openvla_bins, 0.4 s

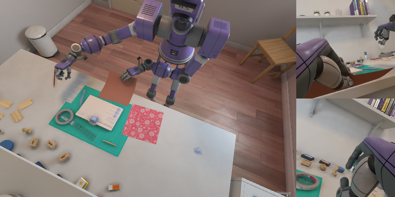R -543 -117 940, -19 94 29, -38 20 -90, 11, tips 17 28 107, 18 65 108, 6 43 75, -10 40 66. L -194 -161 1094, -82 48 32, 26 -19 95, 0, tips 15 -37 126, 22 -49 125, 4 -49 126, -13 -47 122. Camera 944, 7 -48 -88

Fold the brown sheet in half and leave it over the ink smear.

128 128 128 128 128 128 28 128 128 128 128 128 128 128 128 128 128 128 128 123 139 118 144 135 127 0 128 129 129 128 128 128 128 128 128 128 128 128
